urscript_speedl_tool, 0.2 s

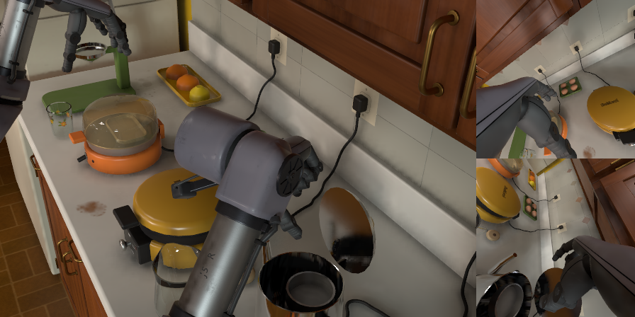R 82 492 637, 50 87 1, 18 -11 98, 46, tips 15 4 125, 24 88 126, 5 44 74, -11 40 66, -27 38 59. L -254 421 985, 0 100 0, -72 0 -69, 96, tips 15 12 123, 26 -105 124, 5 -106 125, -16 -106 122, -40 -102 103. Base. Camera 1711, 0 54 84, 100 0 0

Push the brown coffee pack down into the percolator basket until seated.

speedl(in_tool([0.000, 0.000, 0.000, 0.00, 0.00, 0.00]), a=5) # right
rq_move(131) # right
set_thumb([0.000, 0.000, 0.000]) # right
set_index([0.000, 0.000, 0.000]) # right
set_middle([0.000, 0.000, 0.000]) # right
set_ring([0.000, 0.000, 0.000]) # right
set_little([0.000, 0.000, 0.000]) # right
speedl(in_tool([0.000, 0.000, 0.000, 0.00, 0.00, 0.00]), a=5) # left
rq_move(0) # left
set_thumb([0.000, 0.000, 0.000]) # left
set_index([0.000, 0.000, 0.000]) # left
set_middle([0.000, 0.000, 0.000]) # left
set_ring([0.000, 0.000, 0.000]) # left
set_little([0.000, 0.000, 0.000]) # left
set_base([0.004, 0.006, -0.01])
